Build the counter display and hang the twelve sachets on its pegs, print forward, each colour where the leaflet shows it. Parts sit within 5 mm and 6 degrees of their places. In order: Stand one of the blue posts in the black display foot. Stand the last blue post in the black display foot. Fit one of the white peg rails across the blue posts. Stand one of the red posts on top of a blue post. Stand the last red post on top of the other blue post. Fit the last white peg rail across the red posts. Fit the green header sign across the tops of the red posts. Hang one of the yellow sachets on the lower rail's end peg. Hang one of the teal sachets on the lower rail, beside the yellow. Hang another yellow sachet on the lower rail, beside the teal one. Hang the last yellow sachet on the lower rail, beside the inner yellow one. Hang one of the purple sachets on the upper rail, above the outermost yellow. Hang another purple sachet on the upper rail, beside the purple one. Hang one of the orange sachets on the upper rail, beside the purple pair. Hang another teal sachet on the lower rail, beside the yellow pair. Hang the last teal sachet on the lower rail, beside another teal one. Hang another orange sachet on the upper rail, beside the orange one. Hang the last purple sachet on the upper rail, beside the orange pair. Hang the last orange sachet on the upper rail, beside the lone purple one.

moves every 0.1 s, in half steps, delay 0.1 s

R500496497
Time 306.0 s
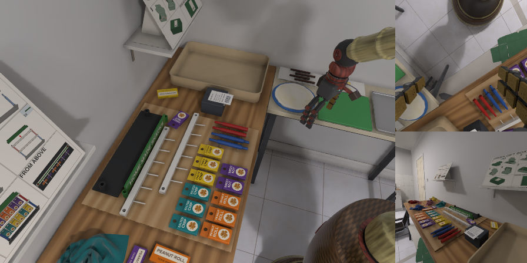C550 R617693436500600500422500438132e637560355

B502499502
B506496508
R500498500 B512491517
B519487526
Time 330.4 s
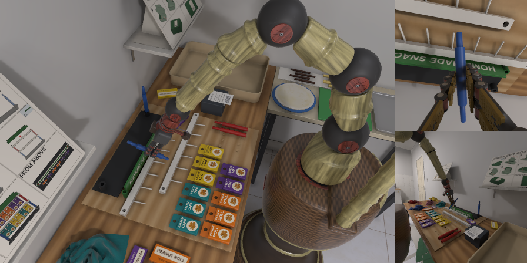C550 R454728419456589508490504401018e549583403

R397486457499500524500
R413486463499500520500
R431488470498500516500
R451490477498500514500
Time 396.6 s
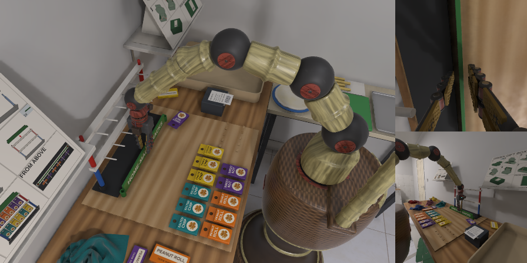C550 R449748441500600500595500469028e527610418

R502496500
hold
hold
hold
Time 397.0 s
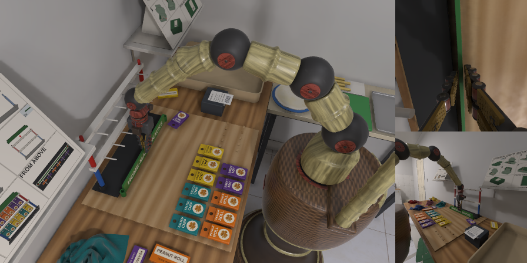C550 R449748441500600500595500469008e527610418

hold
hold
hold
R502494500
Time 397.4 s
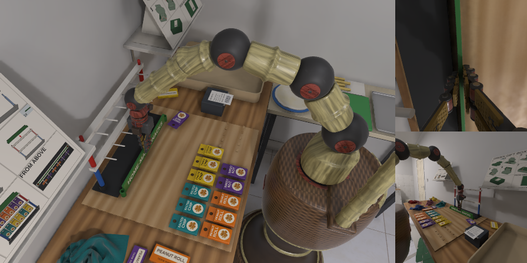C550 R449748441500600500595500469007e527610418

R504486500
R506472500
R516450498
R526426493
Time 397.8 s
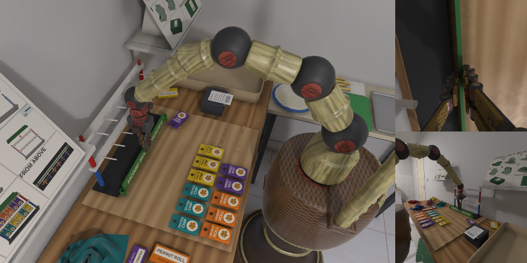C550 R450744441500600500595500469007e529606417

R528400493
R522378495
R512364498
R506360500
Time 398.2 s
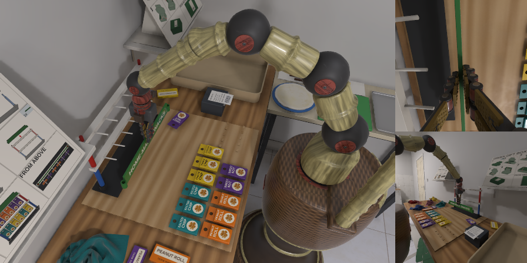C550 R454722439499600501595501469007e538592414

R502360500
R502360502498498498500
R504358502
R504356502
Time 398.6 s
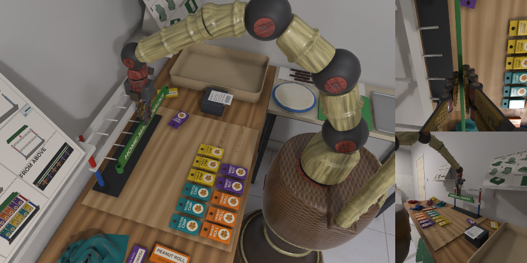C550 R454694439500600500595500469007e547581412

R502358502
R496362502
R482380507
R464400513
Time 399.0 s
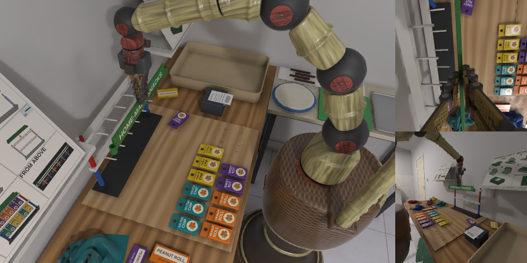C550 R453668440500600500595500469007e552575410

R439436522
R421464528
R415488531500498500500
R421500528
